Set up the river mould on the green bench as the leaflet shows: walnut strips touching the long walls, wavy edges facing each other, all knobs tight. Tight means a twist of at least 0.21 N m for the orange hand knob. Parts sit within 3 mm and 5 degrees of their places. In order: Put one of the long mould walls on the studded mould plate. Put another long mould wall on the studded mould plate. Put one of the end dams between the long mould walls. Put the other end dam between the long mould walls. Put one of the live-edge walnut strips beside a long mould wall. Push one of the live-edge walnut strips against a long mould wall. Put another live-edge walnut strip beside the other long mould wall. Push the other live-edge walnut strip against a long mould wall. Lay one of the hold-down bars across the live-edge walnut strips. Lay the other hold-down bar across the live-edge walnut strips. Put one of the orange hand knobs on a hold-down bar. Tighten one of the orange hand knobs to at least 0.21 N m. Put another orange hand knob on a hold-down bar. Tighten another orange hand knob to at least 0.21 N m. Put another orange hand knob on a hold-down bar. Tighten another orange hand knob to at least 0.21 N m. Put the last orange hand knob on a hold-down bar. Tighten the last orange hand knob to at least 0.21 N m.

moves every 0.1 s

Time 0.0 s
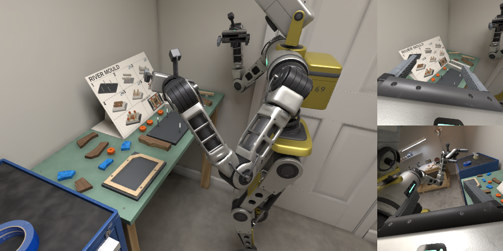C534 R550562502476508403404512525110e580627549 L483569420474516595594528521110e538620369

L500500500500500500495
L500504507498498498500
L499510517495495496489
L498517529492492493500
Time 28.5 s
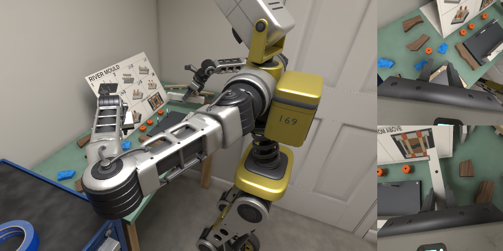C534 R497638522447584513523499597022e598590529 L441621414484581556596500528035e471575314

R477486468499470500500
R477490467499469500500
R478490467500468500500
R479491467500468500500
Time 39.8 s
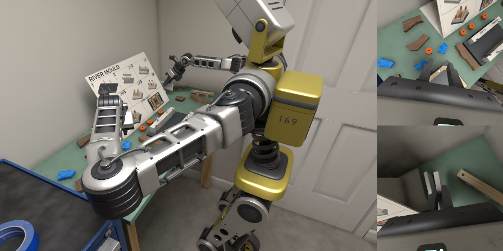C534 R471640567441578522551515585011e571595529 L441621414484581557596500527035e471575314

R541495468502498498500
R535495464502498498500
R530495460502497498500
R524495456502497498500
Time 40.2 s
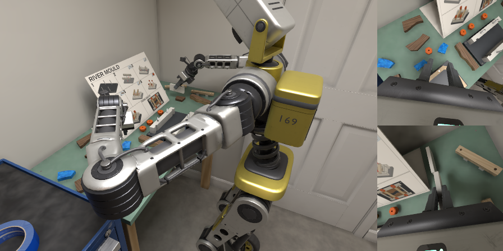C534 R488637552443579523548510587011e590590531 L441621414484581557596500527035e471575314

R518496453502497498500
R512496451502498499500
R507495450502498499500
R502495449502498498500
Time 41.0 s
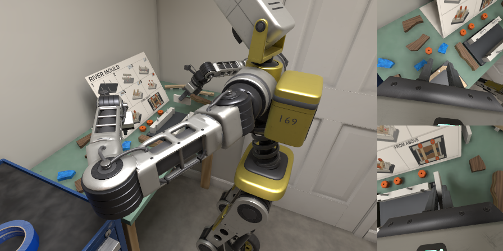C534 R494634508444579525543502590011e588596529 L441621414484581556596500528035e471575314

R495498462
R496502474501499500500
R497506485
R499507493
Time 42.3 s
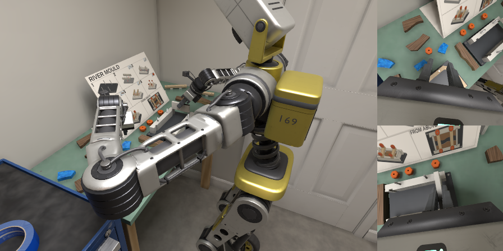C534 R493636495444579525542500591011e579604525 L441621414484581556596500528035e471575314

R500502499
R500504499
R501505500
R501504500
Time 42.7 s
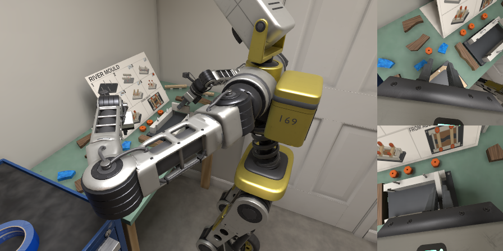C534 R493638495444579525542500591011e579604525 L441621414484581556596500528035e471575314

R500504500
R500504500
R500505500500500499500
R500504500
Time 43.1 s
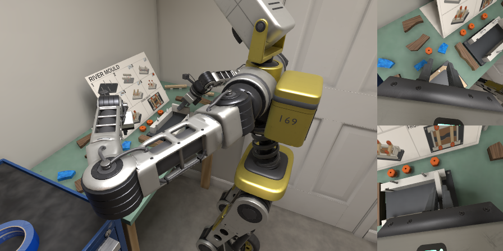C534 R493639495445579525542500591011e580605525 L441621414484581556596500528035e471575314

hold
hold
R500506500
R500513500
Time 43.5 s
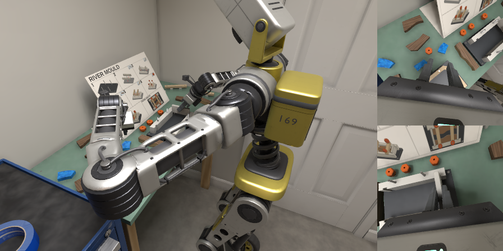C534 R493642495445580525542500591011e580605525 L441621414484581556596500528035e471575314

R500515500
R500512500
R501507500
hold
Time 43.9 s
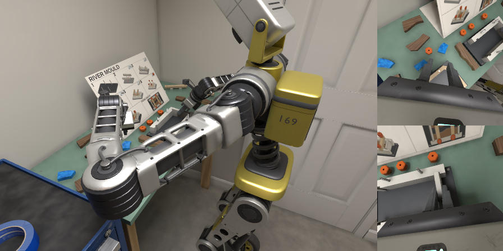C534 R493646495444579525541500591011e581607524 L441621414484581556596500528035e471575314

hold
hold
R500501500500500500513
hold
hold
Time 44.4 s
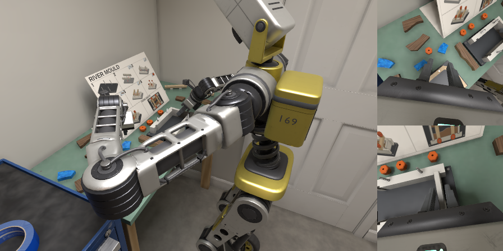C534 R493646495444579525541500591024e582607524 L441621414484581556596500528035e471575314

hold
R500500500
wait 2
R500488500
R500476503500500500504
R503472516499500500500
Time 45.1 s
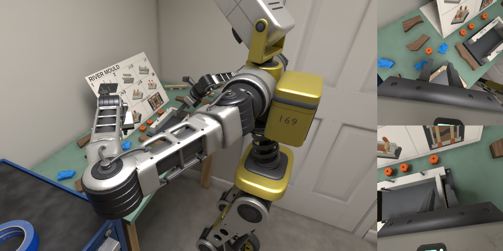C534 R493641495444579525542500591028e581605525 L441621414484581556596500528035e471575314

R505475531497500501506
R507485543496500502500
R507496549495501502500
R505501552495501502500
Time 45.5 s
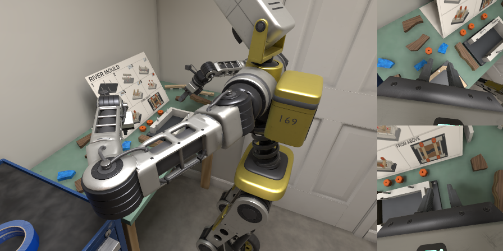C534 R495634513443579521542506591034e593593529 L441621414484581557596500527035e471575314

R503501553495500503500
R499501552495500503500
R494501552495501503503e502490502
R485502550494501503500
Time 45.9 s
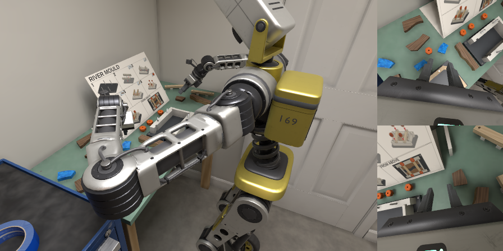C534 R494635536440578515542515589037e598586530 L441621414484581557596500528035e471575314

R478502547494501503500
R469502540494500503500
R461502534494500504500
R455502528494501503500
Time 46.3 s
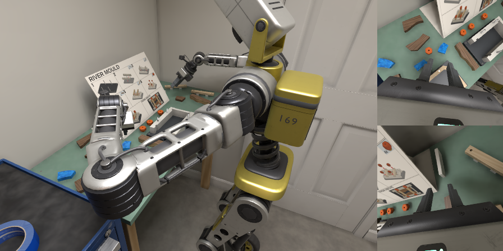C534 R480635554436576508542526587037e585592530 L441621414484581556596500528035e471575314

R453502523495501503500
R456502516495500502500
R462503511496500502500
R474506506
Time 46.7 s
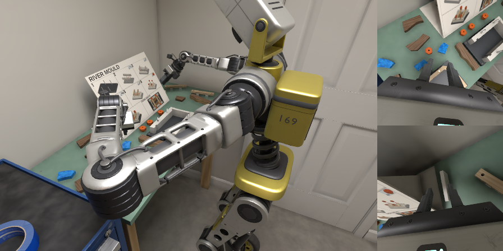C534 R461636562433574502541535584037e561595526 L441621414484581556596500528035e471575314

R485509503499500500500
R494507501
R498504499
hold
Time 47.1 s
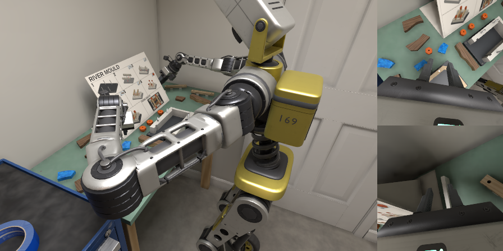C534 R457639563433574501541536584037e555595524 L441621414484581556596500527035e471575314

hold
hold
hold
R500502500500500500497
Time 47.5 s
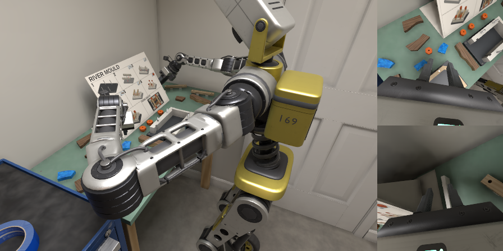C534 R457639563433574501541536584037e555595524 L441621414484581556596500528035e471575314

R500504500
R500505500
R500505500
R500505500
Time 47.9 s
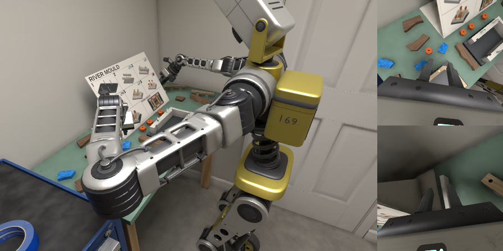C534 R457641563433574501541536584034e555596524 L441621414484581556596500528035e471575314

R500506500
R500506500500500500497
R500506500
R500505500
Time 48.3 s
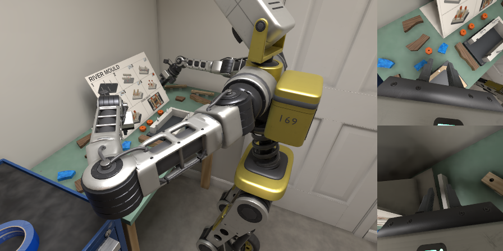C534 R457644563433574501541536584031e554597523 L441621414484581556596500528035e471575314

R500505499
R500506499
R500506500
R499506500
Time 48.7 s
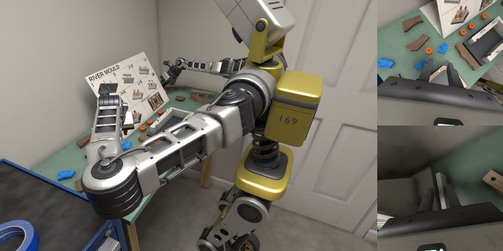C534 R457646563433574501541536584031e554598523 L441621414484581556596500528035e471575314

R500506500
R500505500
R500505501
R500504500
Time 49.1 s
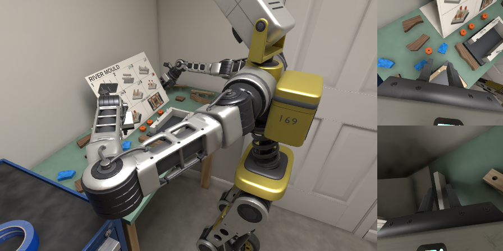C534 R457649563433574501541536584031e553598522 L441621414484581556596500528035e471575314

R500502500
hold
hold
R500500500500500500469
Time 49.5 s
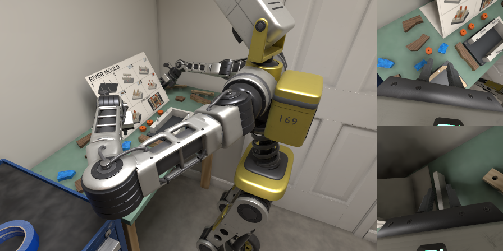C534 R457649563433574501541536584030e553598522 L441621414484581556596500528035e471575314

hold
hold
hold
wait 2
R502490499
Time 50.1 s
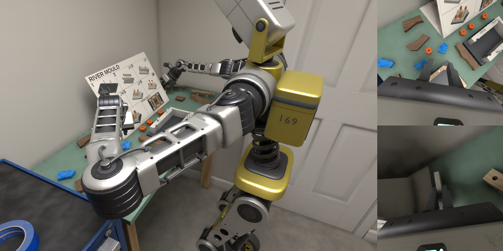C534 R457649563433574501541536584011e553599522 L441621414484581556596500528035e471575314

R507479498
R523476495502500500500
R539482490504500499500
R548487485504500498500
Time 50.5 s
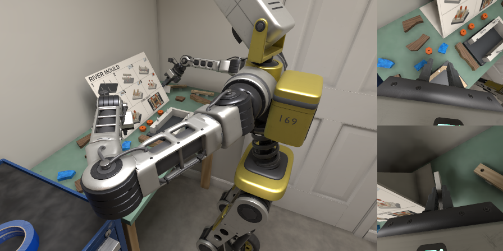C534 R467640561434575504542532585011e568597527 L441621414484581557596500527035e471575314

R549490481504499497500
R547491476504499497500
R543491471504499498500
R535490464505499498500
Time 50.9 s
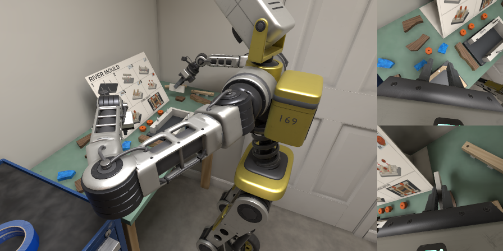C534 R488636551437577509542525587011e593589530 L441621414484581557596500527035e471575314

R527490457505499497500
R517491452504499497500
R508492449504499498500
R500492448504499498500
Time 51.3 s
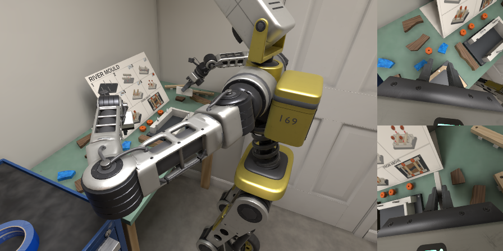C534 R497632531439578514542516589011e602583530 L441621414484581556596500528035e471575314

R494492448504499498500
R490493449503500498500
R487494450503500498500
R485495449503499499500e455528496
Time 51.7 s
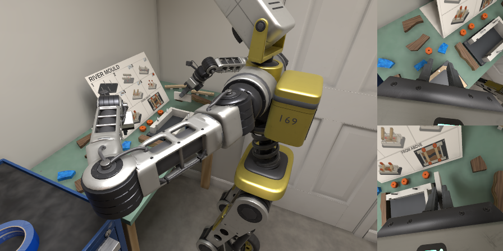C534 R494629508442579518542510590011e591593529 L441621414484581556596500528035e471575314

R483495450503499499500
R482495451503500498500
R481495451502500498500
R480495451502500499500
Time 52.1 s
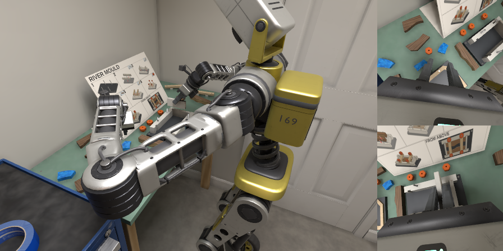C534 R487627486443579521541506591011e567605523 L441621414484581556596500528035e471575314

R480495451502500499500e439502479
R479496451503499499500e439485482
R480500454503499499500e444479481
R485511464e461482484
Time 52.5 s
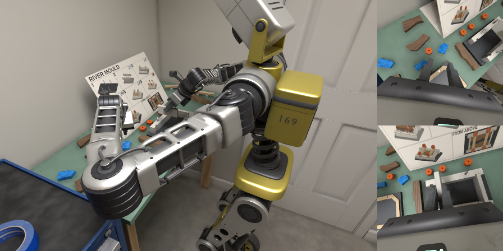C534 R478626464444579525541501591011e541602513 L441621414484581556596500528035e471575314

R490520477500500499500e477487490
R495522489e490490497
R499518497500499500500e497491502
R501511500e499492503
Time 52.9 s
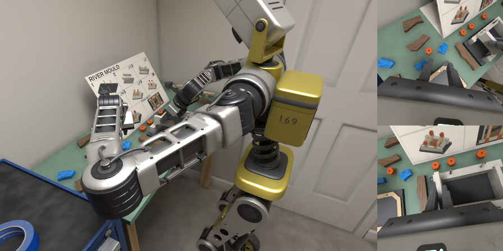C534 R476634458444579525541500591011e534597510 L441621414484581556596500527035e471575314

Re498493502
R500501500
hold
hold
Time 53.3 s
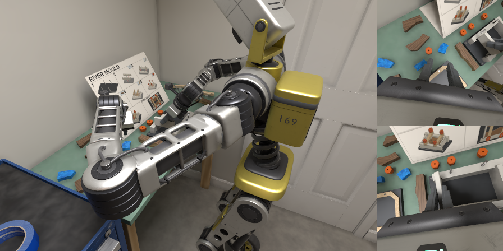C534 R476636458444579525541500591011e534595511 L441621414484581556596500528035e471575314

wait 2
R500501500
R501503500
R501504500
R500504500
